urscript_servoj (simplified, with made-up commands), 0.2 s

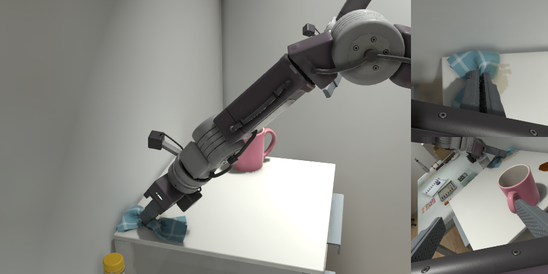R joints 33 46 103 62 80 52, 440 -166 1033, 21 90 -38, 86 -36 -36, 110. L joints 9 65 69 62 19 98, 691 211 900, 61 -20 -77, -31 -95 0, 5. Torso joints 693. Camera 349 897 1410, 28 -86 -42, -96 -29 -3
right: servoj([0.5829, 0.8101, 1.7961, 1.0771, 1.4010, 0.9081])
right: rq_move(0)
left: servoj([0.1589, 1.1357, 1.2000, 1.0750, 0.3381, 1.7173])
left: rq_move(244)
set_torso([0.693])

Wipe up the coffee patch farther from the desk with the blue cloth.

right: servoj([0.5841, 0.8096, 1.7958, 1.0764, 1.4019, 0.9086])
left: servoj([0.1178, 1.1466, 1.1931, 1.1046, 0.3287, 1.6909])
left: rq_move(245)
